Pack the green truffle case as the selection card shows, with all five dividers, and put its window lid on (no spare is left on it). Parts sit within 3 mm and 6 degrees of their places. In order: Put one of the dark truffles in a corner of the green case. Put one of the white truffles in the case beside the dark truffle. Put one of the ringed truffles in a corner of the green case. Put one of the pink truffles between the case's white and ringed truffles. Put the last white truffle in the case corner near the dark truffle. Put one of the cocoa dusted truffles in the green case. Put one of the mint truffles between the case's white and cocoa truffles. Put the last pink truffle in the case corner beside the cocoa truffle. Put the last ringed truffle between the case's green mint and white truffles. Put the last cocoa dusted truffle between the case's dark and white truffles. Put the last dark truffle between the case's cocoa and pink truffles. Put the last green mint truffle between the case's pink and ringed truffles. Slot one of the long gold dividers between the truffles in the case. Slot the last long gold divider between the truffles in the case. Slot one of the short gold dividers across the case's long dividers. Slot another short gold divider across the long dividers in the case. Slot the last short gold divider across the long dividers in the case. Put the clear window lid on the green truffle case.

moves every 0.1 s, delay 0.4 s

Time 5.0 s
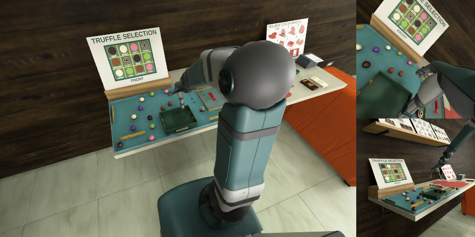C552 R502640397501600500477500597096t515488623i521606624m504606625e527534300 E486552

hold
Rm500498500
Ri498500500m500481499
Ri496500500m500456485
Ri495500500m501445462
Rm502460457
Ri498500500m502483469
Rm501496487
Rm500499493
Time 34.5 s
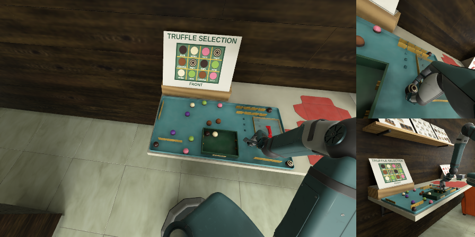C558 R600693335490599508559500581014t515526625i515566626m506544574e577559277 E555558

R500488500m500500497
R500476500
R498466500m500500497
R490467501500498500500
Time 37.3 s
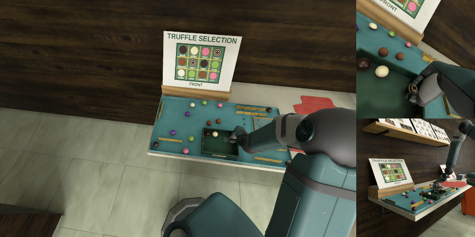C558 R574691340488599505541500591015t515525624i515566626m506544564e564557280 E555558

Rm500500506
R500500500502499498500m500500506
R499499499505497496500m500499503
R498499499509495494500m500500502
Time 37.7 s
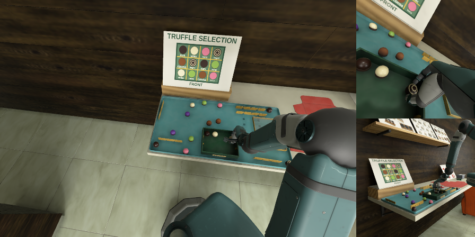C558 R574691340488599505541500591020t515522624i515570626m506544566e564557280 E555558

R498499498511493492500
R498499497512493490500m500500501
R497499497513493490500m500500502
R497499498514495491500
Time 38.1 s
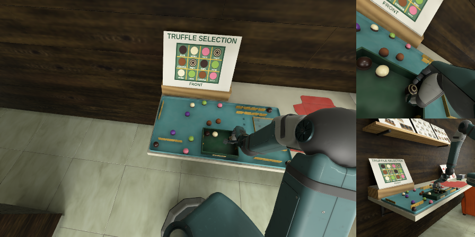C558 R574691340492599510538493592020t515522624i516571626m506543572e564557280 E555558

R498499499515496492500
R500500502515498493500
R501500504515500496500
R502500505512500498500
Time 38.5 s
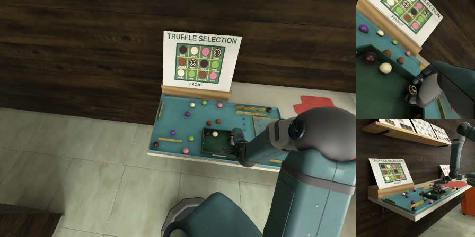C558 R574690340505596528526472592020t515522624i516571626m506543574e564560283 E555558

R502500505508500498500
R502500503504500499500
hold
hold
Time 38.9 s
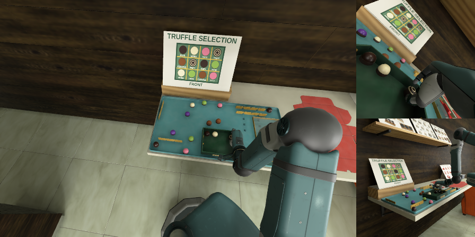C558 R574690342512587548521450584020t515522624i516571626m506543574e565569288 E555558

hold
R500494500498500501500
R500488500495500501500
R500480500491500502500
R500474500487500503500
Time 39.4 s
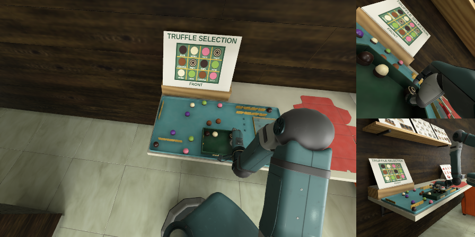C558 R574689343513584553520446582020t515522624i516571626m506543574e565572290 E555558

R500473502484499503500
R499476504483499502500t500499500i499501500
R498483510486496498500
R498490516490492494500i500501500
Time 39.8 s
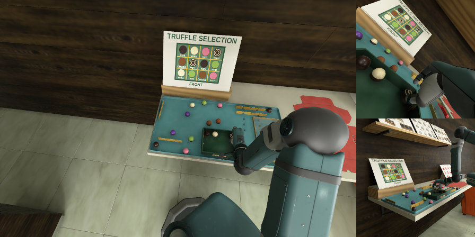C558 R574685343511588546521452585020t515522624i516571626m506543574e564564285 E555558

R497496520494489490500
R495500521498488488500
R495502521499487488500
R495502522499487487500
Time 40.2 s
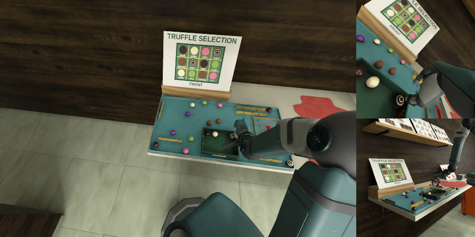C558 R574675345509596526519473594021t515522624i515572626m506543574e561550273 E555558

R495502522500487487500
R495502522500488487500
R495501522500488488500
R495502522500488487500
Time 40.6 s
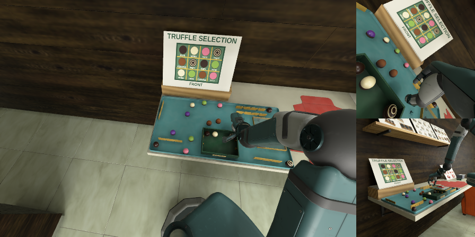C558 R573675353521595522497478597021t515522624i515572626m506543574e559551275 E555558

R495502522500488487500
R495502522500488487500
R495503523500488487500
R494504526500488487500
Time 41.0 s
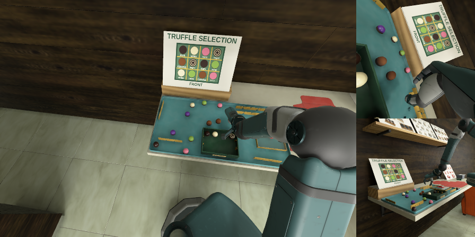C558 R572675363535590527475481595021t515522624i515572626m506543574e557555279 E555558

R493507533500488487500
R493509540500489488500
R493511542500492492500
R493512540501495495500
